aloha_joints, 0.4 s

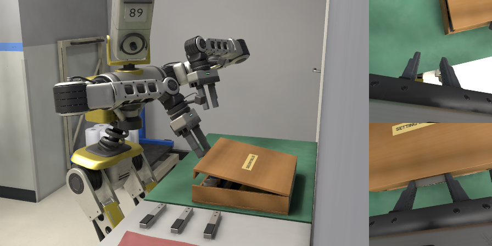R joints 105 52 -98 128 -109 72 -115, 443 -141 100, 52 15 -84, 27 -96 0, 60. L joints 115 34 -81 127 -79 94 -94, 338 77 183, 33 -5 -94, -16 -99 0, 40. Torso joints 329. Base. Camera 1062 -1149 485, -54 80 -25, 83 56 0
[2.000, 0.598, -1.408, 2.221, -1.386, 1.641, -1.647, 0.36, 1.840, 0.913, -1.706, 2.240, -1.908, 1.255, -2.015, 0.54, 0.329, 0.000, 0.000, 0.000]

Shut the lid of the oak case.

[2.001, 0.596, -1.408, 2.221, -1.386, 1.641, -1.646, 0.36, 1.756, 0.908, -1.754, 2.234, -1.978, 1.221, -2.000, 0.45, 0.329, 0.000, 0.000, 0.000]
